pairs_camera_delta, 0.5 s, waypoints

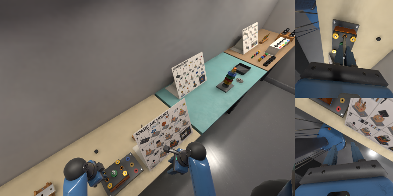R 121 349 698, -31 62 72, 20 -69 69, 44. L -219 379 671, 15 56 81, -63 -58 52, 11. Base. Camera 1765, 0 -67 -74

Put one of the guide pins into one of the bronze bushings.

R: position x=+0 y=+0 z=+0 rotation rx=+0.2 ry=+0.1 rz=-0.3 | L: position x=+0 y=+6 z=+6 rotation rx=-0.4 ry=+0.2 rz=+0.1 grip=-10 | base forward=+0 left=+0 turn_left=+0.0
